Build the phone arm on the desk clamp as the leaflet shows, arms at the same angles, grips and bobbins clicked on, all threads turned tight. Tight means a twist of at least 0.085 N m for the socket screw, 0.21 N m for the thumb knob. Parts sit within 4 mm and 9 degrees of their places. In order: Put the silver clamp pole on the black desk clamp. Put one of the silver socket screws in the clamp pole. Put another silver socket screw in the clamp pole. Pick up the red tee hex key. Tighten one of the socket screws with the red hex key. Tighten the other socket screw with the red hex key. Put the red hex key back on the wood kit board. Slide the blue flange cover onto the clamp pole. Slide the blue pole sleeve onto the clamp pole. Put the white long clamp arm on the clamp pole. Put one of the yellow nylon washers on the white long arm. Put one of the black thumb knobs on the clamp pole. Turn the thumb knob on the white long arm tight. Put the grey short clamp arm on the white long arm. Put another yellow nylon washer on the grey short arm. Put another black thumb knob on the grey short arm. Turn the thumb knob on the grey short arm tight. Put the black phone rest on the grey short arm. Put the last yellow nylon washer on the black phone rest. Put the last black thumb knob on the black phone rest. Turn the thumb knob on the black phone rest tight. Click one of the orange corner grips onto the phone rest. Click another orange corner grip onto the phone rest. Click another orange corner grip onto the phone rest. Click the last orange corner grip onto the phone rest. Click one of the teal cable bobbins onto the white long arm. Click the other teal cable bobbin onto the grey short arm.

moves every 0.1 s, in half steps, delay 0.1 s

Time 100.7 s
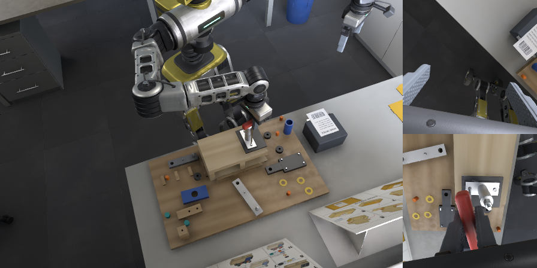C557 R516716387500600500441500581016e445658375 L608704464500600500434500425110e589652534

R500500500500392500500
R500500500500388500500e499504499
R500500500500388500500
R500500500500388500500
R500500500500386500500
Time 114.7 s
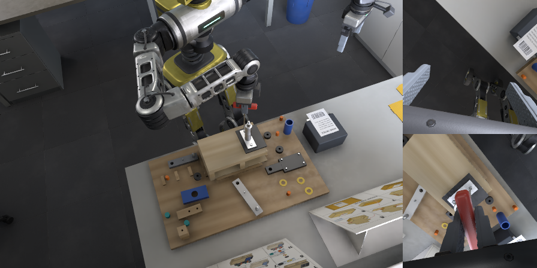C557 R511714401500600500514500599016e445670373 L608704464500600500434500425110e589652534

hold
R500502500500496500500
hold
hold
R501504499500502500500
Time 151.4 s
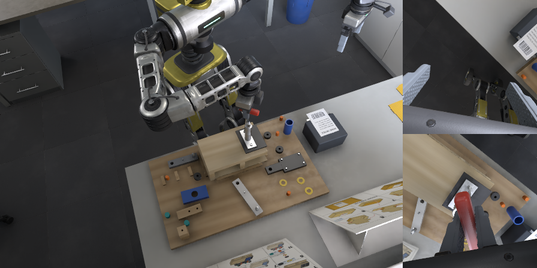C557 R513720401500600500549500587016e447673373 L608704464500600500434500425110e589652534

R493502504500620500500
R494502503501618499500e494490500
R497502500501618499500
R499502499503620500500
R500502500501620501500
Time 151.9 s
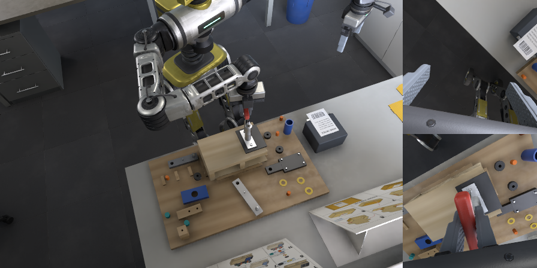C557 R511720402500600500600500496016e445671373 L608704464500600500434500425110e589652534

R500502500500620500500
R500502500500618500500
R500502500500618500500
R500502500500620500500
R500502500500620500500e501490501
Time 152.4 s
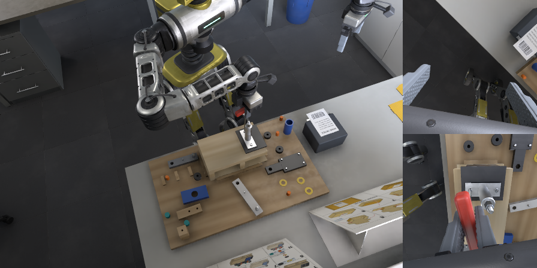C557 R511721402500600500551500414016e445671373 L608704464500600500434500425110e589652534

R500502500500618500500
R500502500500618500500
R500502500500620500500
R500502500500620500500
R500502500500620500500e501490501
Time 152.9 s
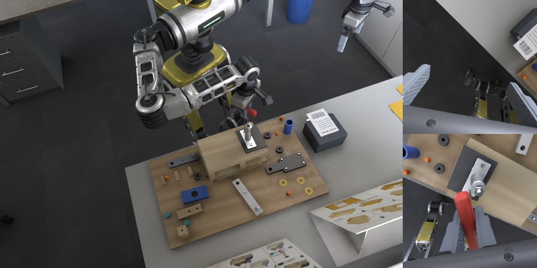C557 R511721402500600500445500416016e445669373 L608704464500600500434500425110e589652534

R500504500500618500500
R500504500500618500500
R500504500500620500500
R500504500500614500500
R500504500500580500500
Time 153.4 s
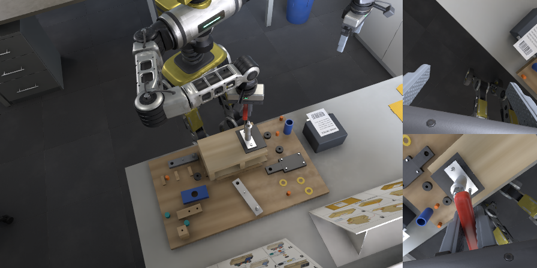C557 R511721402501600500403501523016e445667373 L608704464500600500434500425110e589652534

R500502500500544500500e501492501
R500502500500528500500
R501502499500524500500
R501502499500522500500
R500502500500524500500
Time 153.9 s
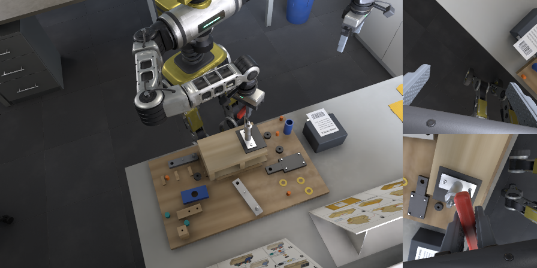C557 R511721402500600499423501564016e445666373 L608704464500600500434500425110e589652534

R500502500500524500500
R500502500500524500500
R502504504500522500500e503456508
R500504500500520500500e501408520
R500502497500514500500e498428517
